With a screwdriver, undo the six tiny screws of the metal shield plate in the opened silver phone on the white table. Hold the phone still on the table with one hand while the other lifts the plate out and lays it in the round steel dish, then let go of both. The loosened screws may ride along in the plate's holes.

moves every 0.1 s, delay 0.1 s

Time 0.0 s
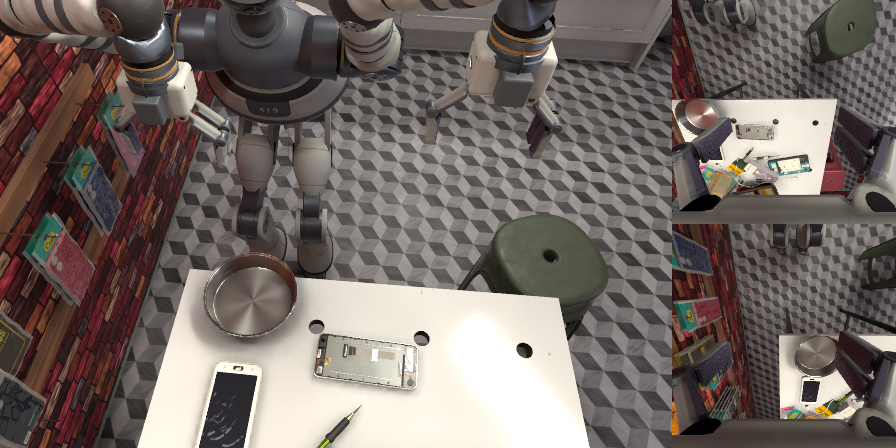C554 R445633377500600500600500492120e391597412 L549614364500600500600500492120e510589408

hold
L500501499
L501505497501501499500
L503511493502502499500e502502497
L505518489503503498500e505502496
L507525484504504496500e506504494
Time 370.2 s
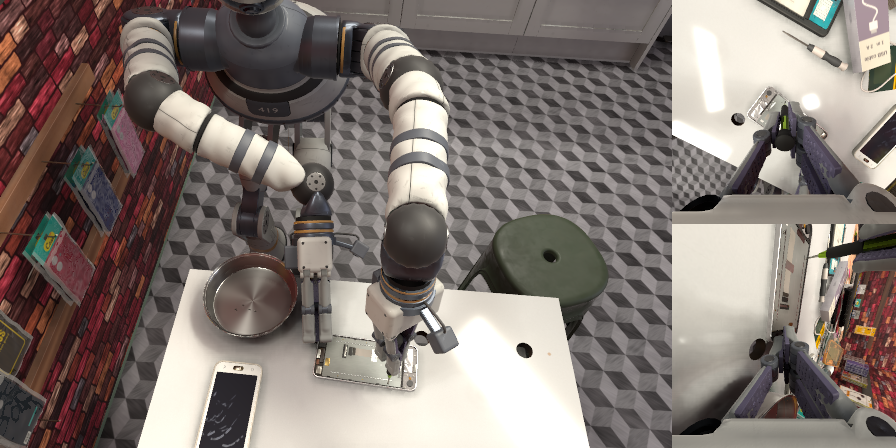C554 R495680328504555417504417445000e433626397 L523664313500598483421490440010e528613390

L498505499500443510500
L498505499500443510500
L498505499500443510500
L499505499500443511500
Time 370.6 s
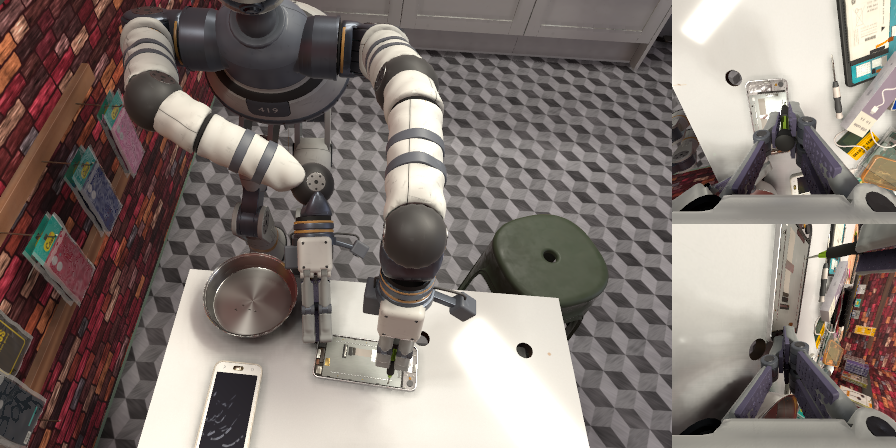C554 R495680328504555417504417445000e433626397 L522664313501598483490483402010e526612390

L499505498500443511500
L499505498501442511500
L498505498501443510500
L499505498500443510500
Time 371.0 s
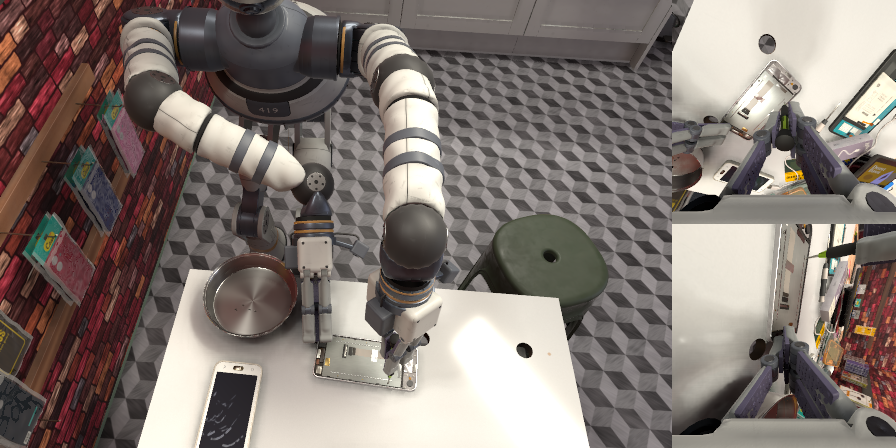C554 R495680328504555417504417445000e433626397 L522664313500599483567487427010e525613390

L499505498500443510500
L499505498500443510500
L499505498500443510500
L500505498500443511500
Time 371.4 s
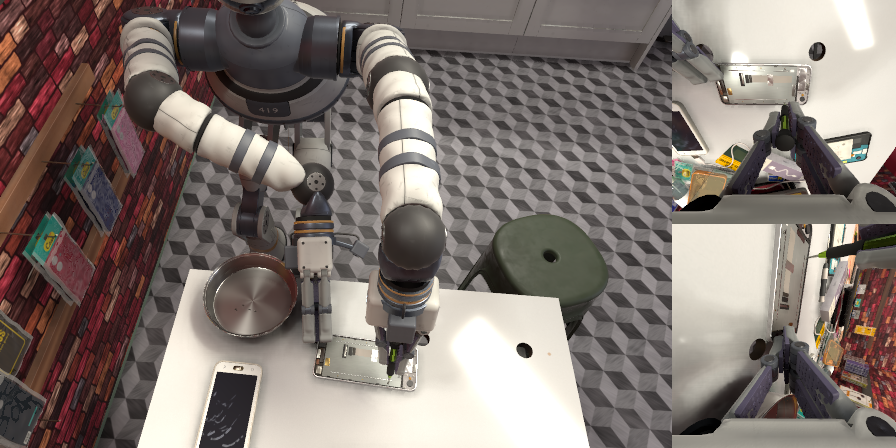C554 R495680328504555417504417445000e433626397 L522664313501598483600499498010e523613390

L500505498500443511500
L500505498501442511500
L500505498501442510500
L500505498500442510500
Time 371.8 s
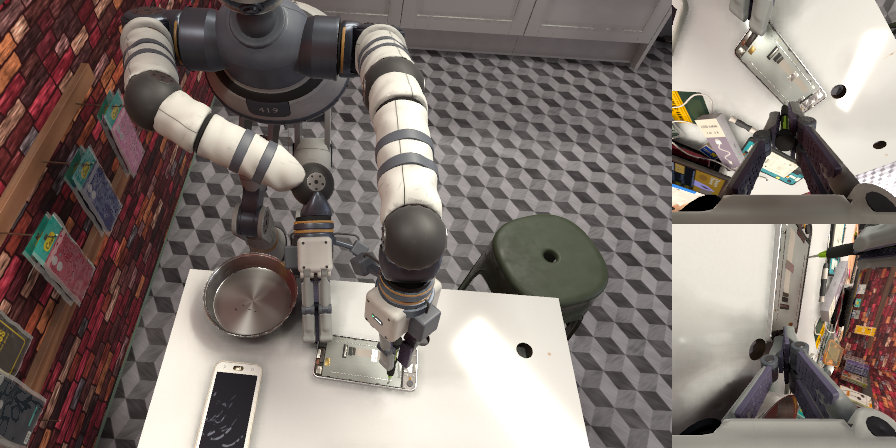C554 R495680328504555417503417445000e433626397 L522664312500598483570512570010e522613389

L500505499500443510500
L501505499500442511500
L501505499500443511500
L500505499500442510500
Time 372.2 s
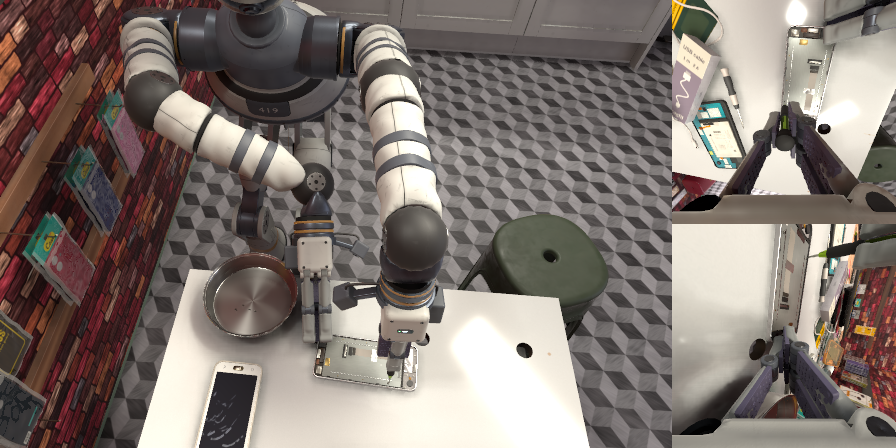C554 R495680328504555417504417445000e433626397 L523664312501598483495517598010e521614389

L500505500501443510500
L500505500501443510500
L500504500500446510500
L499500499500465506500
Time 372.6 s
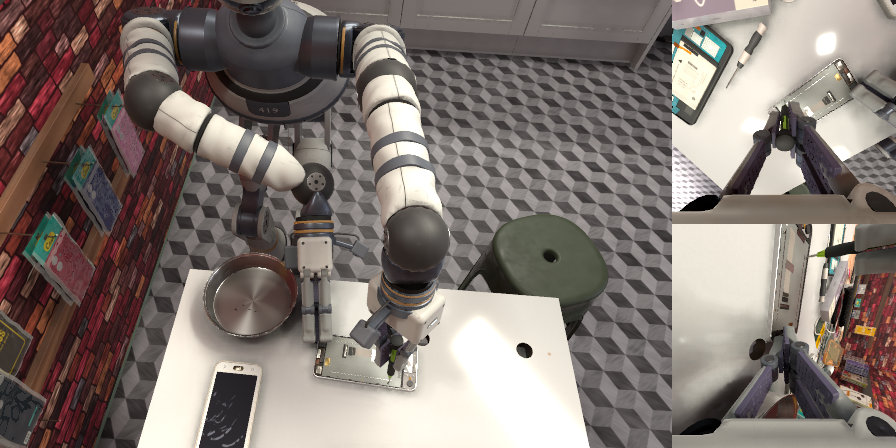C554 R495680328504555417504417445000e433626397 L523664312500599483423511563010e520614389

L499497499500490502500
L499497499500520497500
L500498499500543493500
R500503500 L500500499500554491500
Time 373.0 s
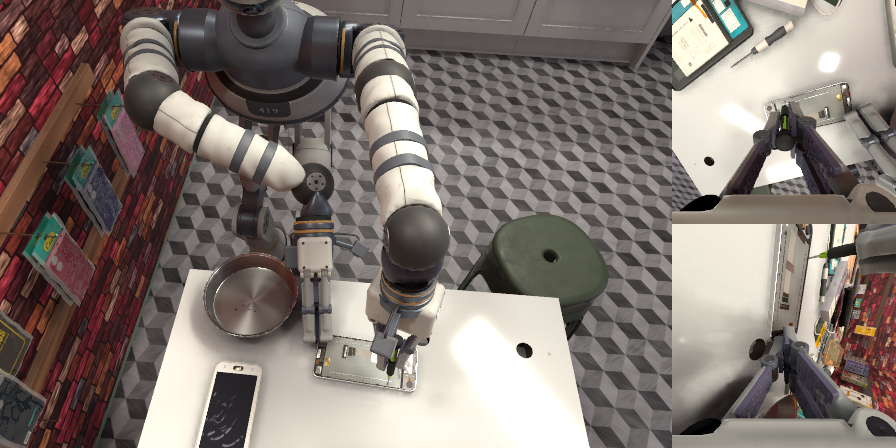C554 R495680328504555417503417445000e433626397 L523663312500599483417510555010e520614389

L500501499500557491500
L500500499500556491500
L499500499500556490500
R500504500 L499500499500557490500
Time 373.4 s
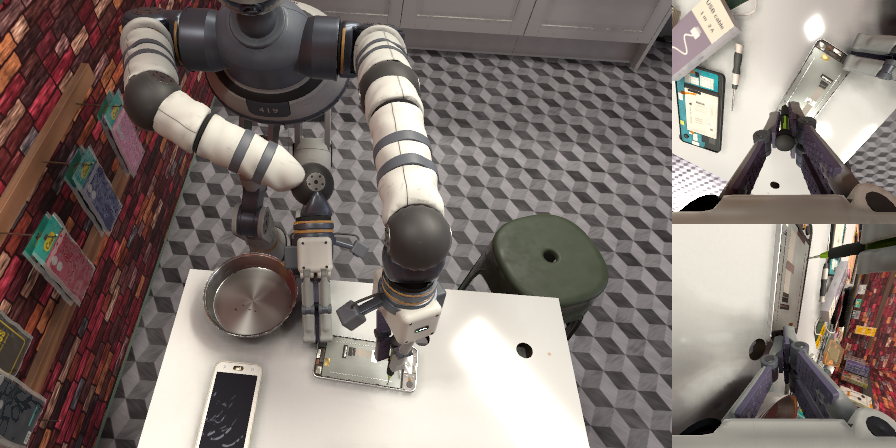C554 R495680328504556417504417444000e433626397 L523663312500599483474516595010e521614389

L499500500500557490500
L500501500500557490500
L499501500500557490500
L499501500500556490500
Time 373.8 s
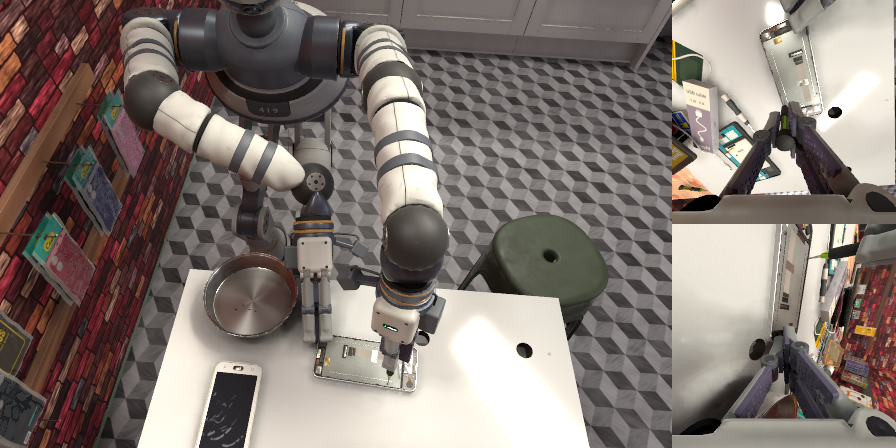C554 R495680328504555417503417445000e433626397 L522663312500599483553514583010e521614389

L499500500500557490500
R500503500 L500500501501557490500
L500500501501557490500
L500501501500557490500
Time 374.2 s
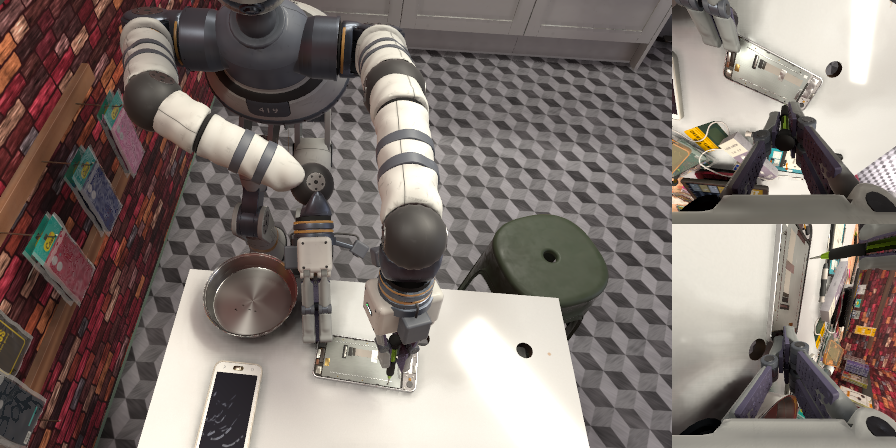C554 R495680328504556417504417445000e433626397 L522663312500599483598503519010e522614389

L500501500500557491500
L500500500500557490500
R500504500 L500500500500557490500
L501500501500557490500
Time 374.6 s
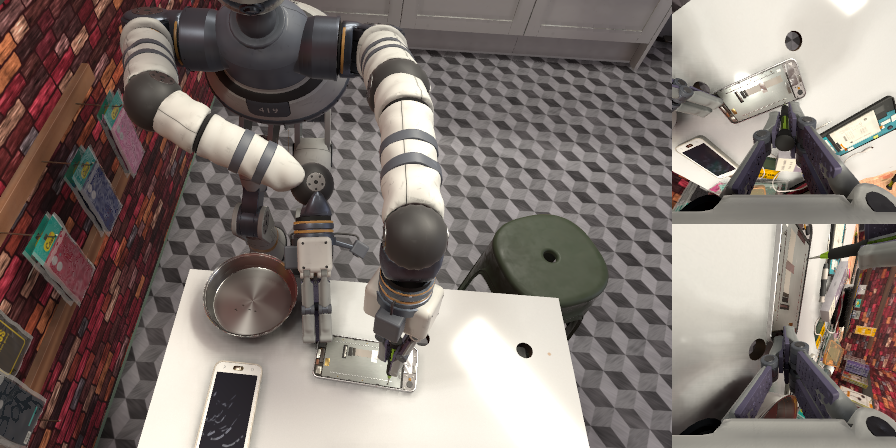C554 R495680328504556417504417444000e433626397 L522663313500599483581490442010e524613389

L501500500500557490500
L501500500500557490500
R500503500 L500500500500557490500
L501501499500557491500
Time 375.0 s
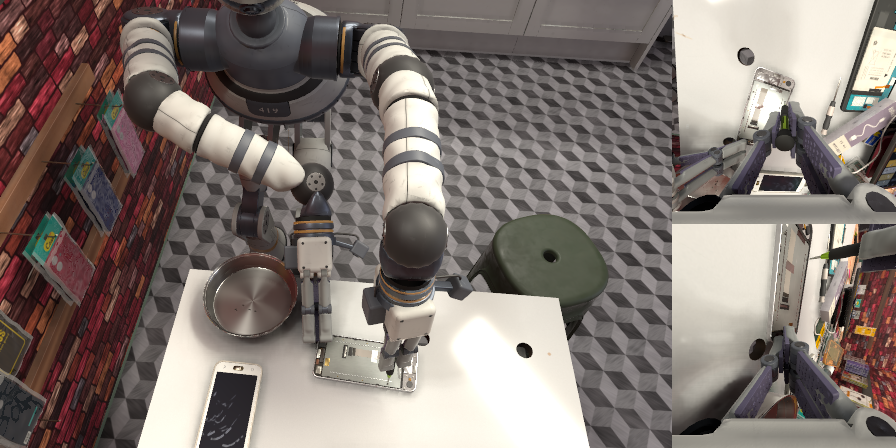C554 R495680328505555417504417445000e433626397 L522663313500599483511483402010e525612390

L501501499500557490500
L501501499500557490500
L500500499500557490500
L501501499500557490500
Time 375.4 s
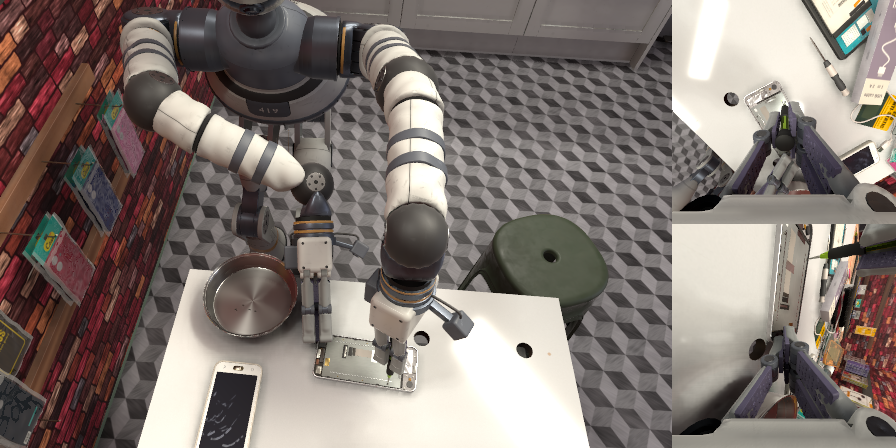C554 R495680328505556417504417444000e433626397 L523663313500599483435487425010e527613390

L501501499500553491500
L501501499500535494500
L500503500
L500504500
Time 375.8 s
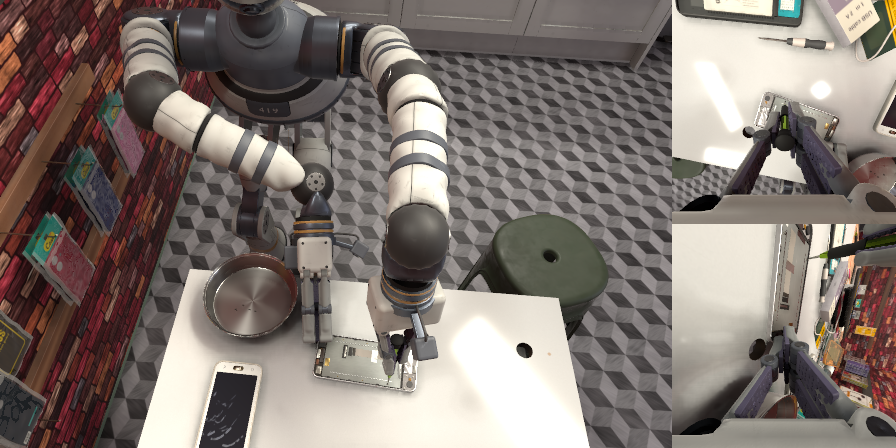C554 R495680328504556417504417445000e433626397 L523663313500599483401497484010e528614389

L500504500
R500504500 L500505499
L500505499501500500500
hold
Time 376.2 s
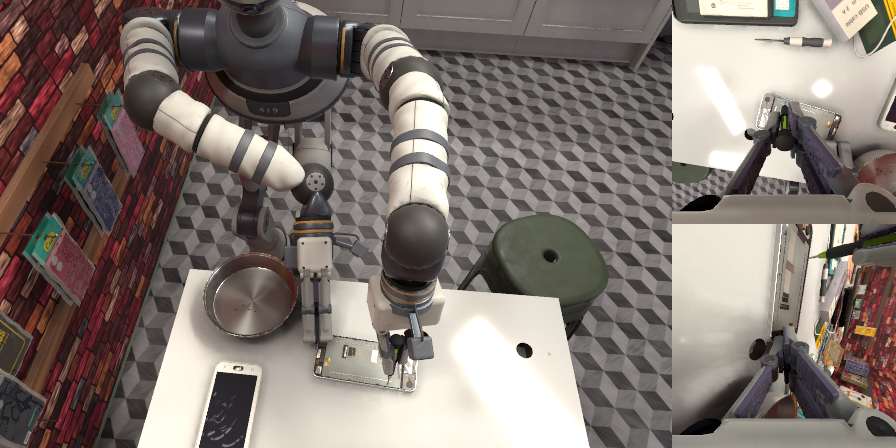C554 R495680328505555417504417445000e433626397 L523664313500598482401498486010e528613390

hold
L500502500
L500500499
L500499499
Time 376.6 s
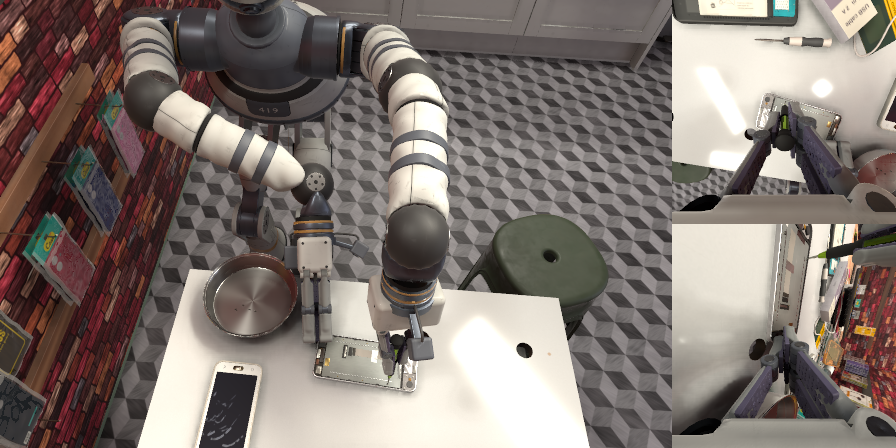C554 R495680328505555417503417445000e433626397 L523664313500598483401498487010e528613389

L499499499
R500503500 L499501500
L500503500
L500504499
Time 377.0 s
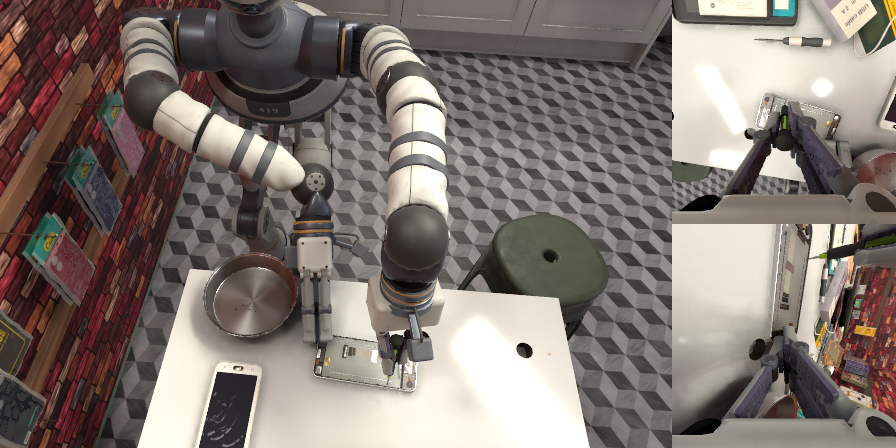C554 R495680328505556417504417445000e433626397 L523664313500599483401498487010e527614389

L500505499
hold
R500504500
hold
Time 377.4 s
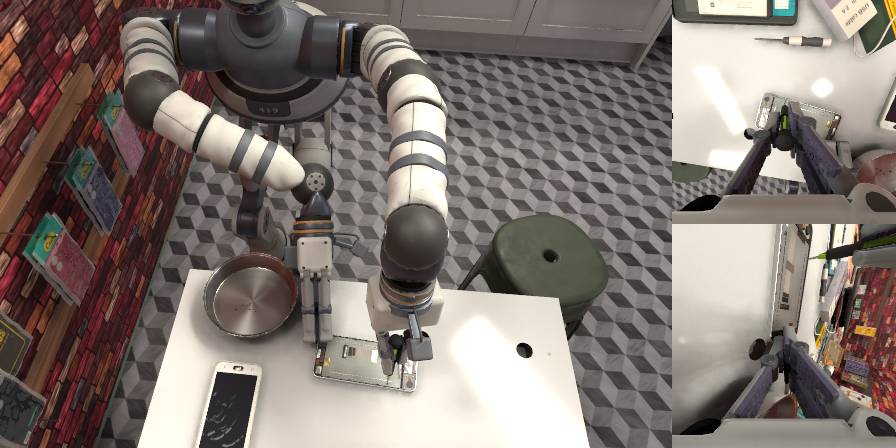C554 R495680328505556417504417445000e433626397 L523664313500599483401498486010e528614389

hold
L500502499
L500500499
L500499499
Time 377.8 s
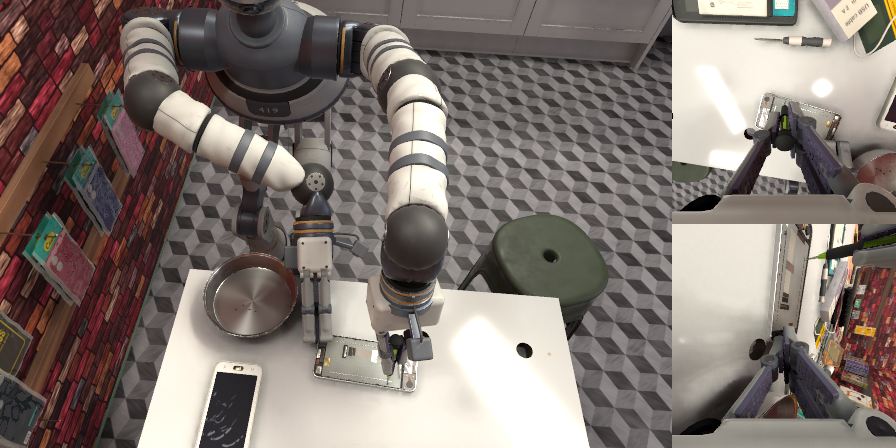C554 R495680328505555417503417445000e433626397 L523664313500599483401498486010e528614389

hold
L500501499
R500503500 L500503499
L500504499
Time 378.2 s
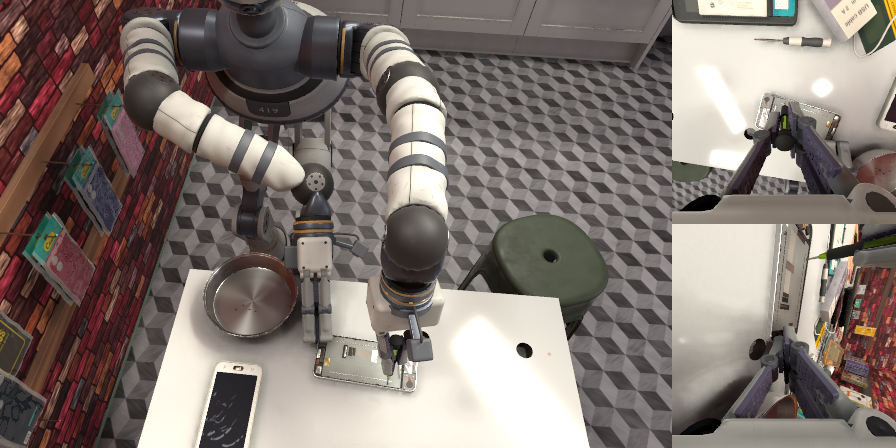C554 R495680328505555417504417445000e433626397 L523664312500599483401498486010e527614389

L500505499
R500504500
L501505499
hold
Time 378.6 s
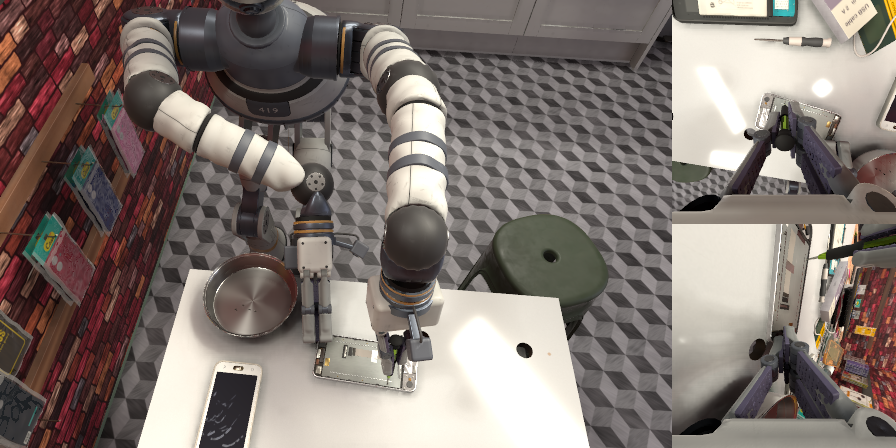C554 R495680328505555417503417445000e433626397 L523664313500599483401498486010e527614389

hold
hold
L500502499
L500500499
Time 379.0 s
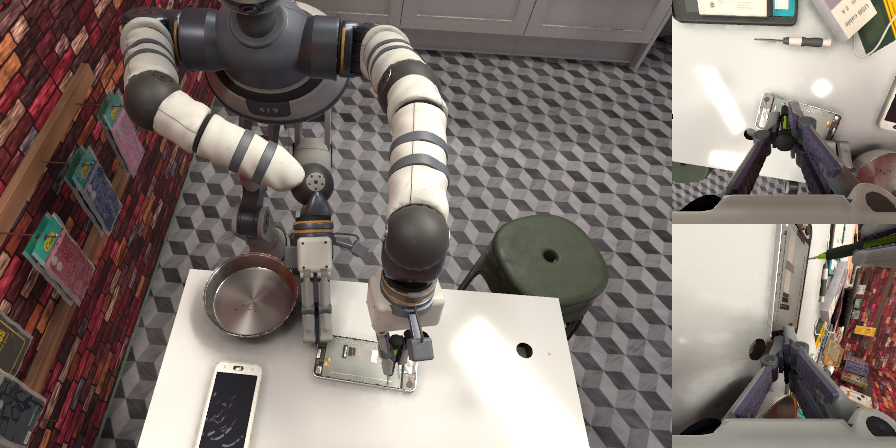C554 R495680328505555417503417445000e433626397 L523664313500599483401498486010e528614389

L500499499
hold
L500501499
R500503500 L500502499
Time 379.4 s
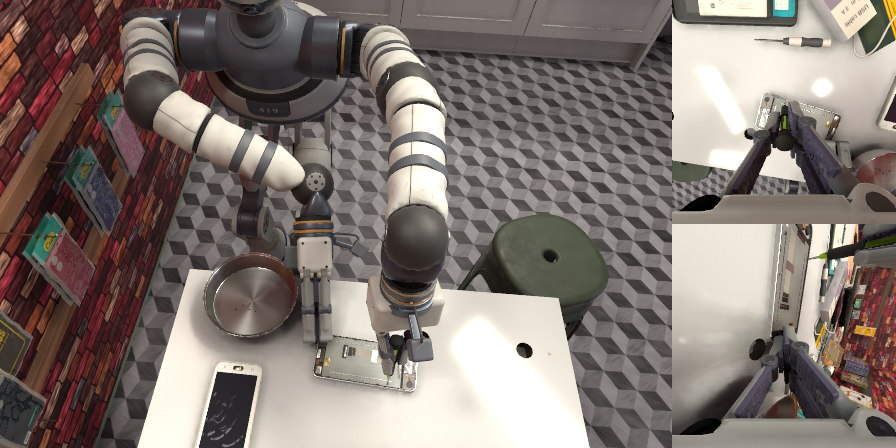C554 R495680328505555417504417445000e433626397 L523663312500599483401498486010e527615389

L500504499
L500505499
R500504500
L501505499
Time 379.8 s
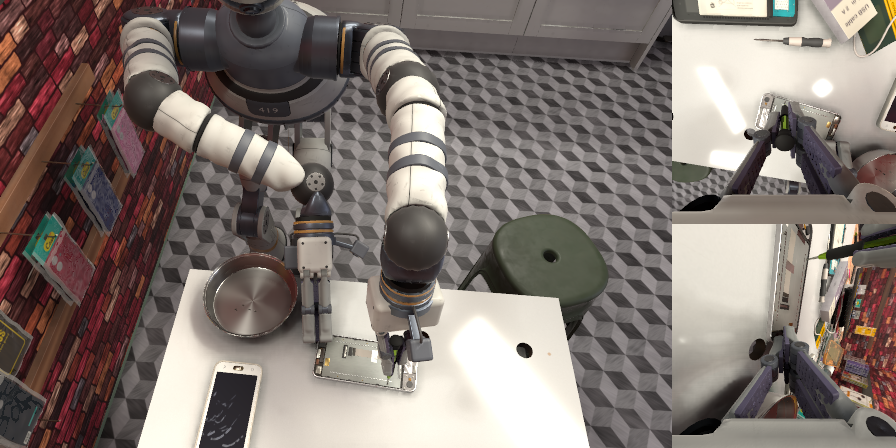C554 R495680328504556417504417445000e433626397 L523664312500599483401498486010e527614389

hold
hold
L500505499
L500505499500488502500
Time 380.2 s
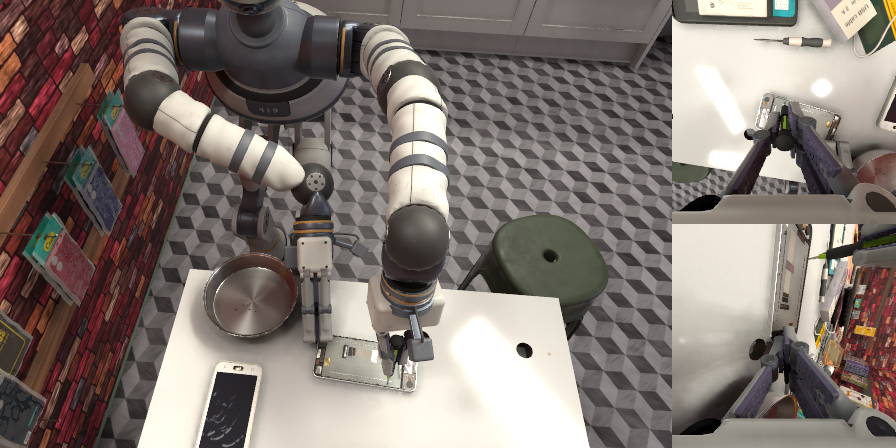C554 R495680328505555417503417445000e433626397 L523664312500598483401498486010e528614389

L500505500500467506500
L500505500501450509500
L499505499501444510500
L499505499501443509500
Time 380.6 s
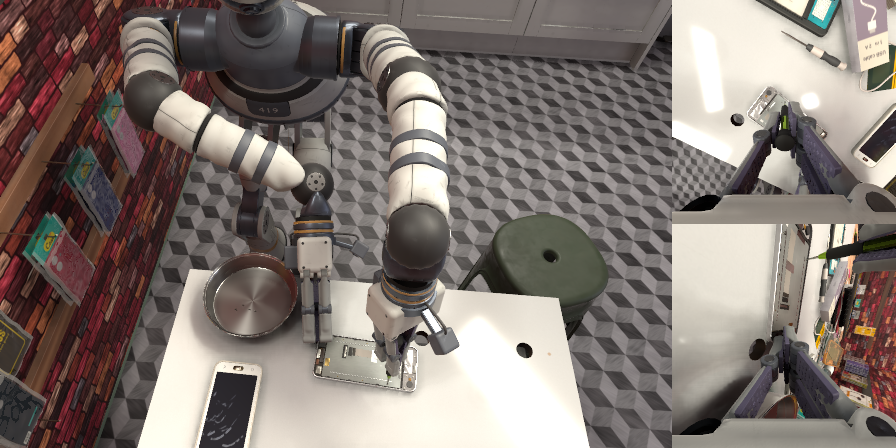C554 R495680328504555417503417445000e433626397 L523664313500598483420489441010e528613390

L499505499501442510500
L499505499500442510500
L499505499500442510500
L499505499501442510500
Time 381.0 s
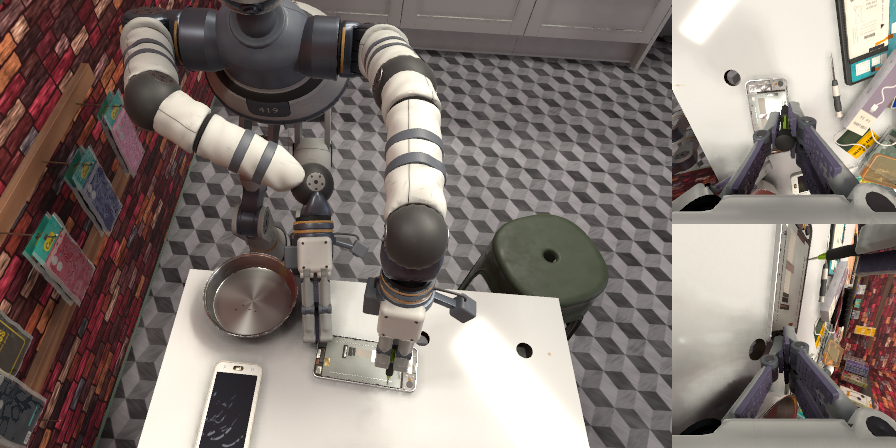C554 R495680328505555417503417445000e433626397 L522664313500598482490482402010e526613390

L500505498501443510500
L499505498501443509500
L500505499501442509500
L500505499500442510500
